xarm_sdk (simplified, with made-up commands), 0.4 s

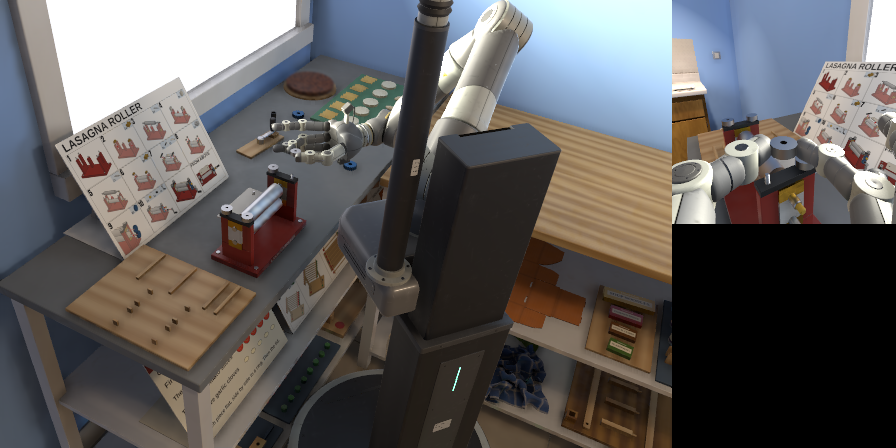R 391 178 1058, -17 98 0, 98 17 -7, 19, tips 0 -23 175, 30 94 176, 0 19 178, -30 95 176. Base. Camera -829 659 1870, 71 -35 -62, -39 -92 8
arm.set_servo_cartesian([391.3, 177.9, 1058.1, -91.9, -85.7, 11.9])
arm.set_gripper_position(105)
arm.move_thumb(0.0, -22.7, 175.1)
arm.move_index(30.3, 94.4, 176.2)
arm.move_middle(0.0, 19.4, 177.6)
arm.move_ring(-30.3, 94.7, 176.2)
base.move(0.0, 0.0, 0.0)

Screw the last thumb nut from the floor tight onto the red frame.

arm.set_servo_cartesian([371.1, 190.0, 1043.8, -104.4, -89.5, 20.2])
arm.set_gripper_position(21)
arm.move_thumb(0.0, -11.5, 171.4)
arm.move_index(30.3, 94.2, 176.3)
arm.move_middle(0.0, -0.3, 169.7)
arm.move_ring(-30.3, 94.6, 176.3)
base.move(0.2, 0.0, 0.0)
